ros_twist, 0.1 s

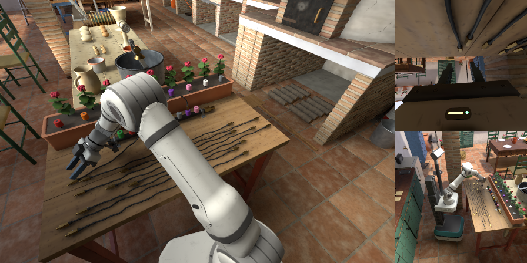R 469 506 862, -36 74 -57, -90 -44 0, 42. Base. Camera 3 131 1446, 68 -16 -71, -23 -97 0

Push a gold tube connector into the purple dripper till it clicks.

twist: {linear: {x: -0.015, y: 0.016, z: -0.084}, angular: {x: 0.00, y: 0.00, z: 0.00}}
gripper: {position: 0.027}
cmd_vel: {linear: {x: 0.000, y: 0.000}, angular: {z: 0.00}}
